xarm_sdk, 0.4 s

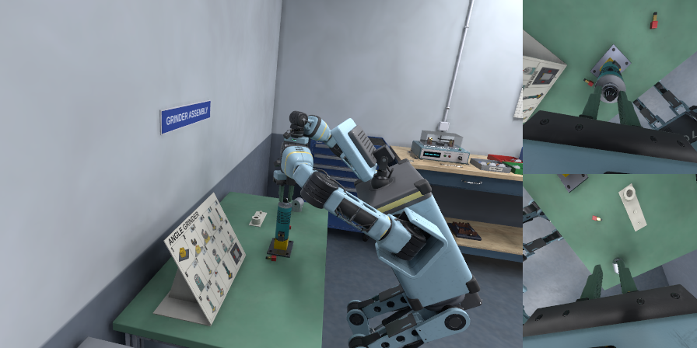R 519 -313 330, 0 0 -100, 95 -30 0, 28. L 515 -3 237, 1 0 -100, -87 -49 0, 30. Base. Camera 393 1324 755, 17 -94 -30, -98 -19 7
right.set_servo_cartesian([519.0, -313.0, 329.8, -180.0, -0.2, 72.6])
right.set_gripper_position(214)
left.set_servo_cartesian([514.9, -2.7, 237.1, -179.8, -0.4, -60.4])
left.set_gripper_position(228)
base.move(0.0, 0.0, 0.0)

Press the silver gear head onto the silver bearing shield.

right.set_servo_cartesian([516.0, -328.8, 305.4, -180.0, -0.2, 72.6])
right.set_gripper_position(523)
left.set_servo_cartesian([514.8, 1.5, 262.8, -179.8, -0.3, -61.9])
base.move(0.1, -0.1, 0.0)
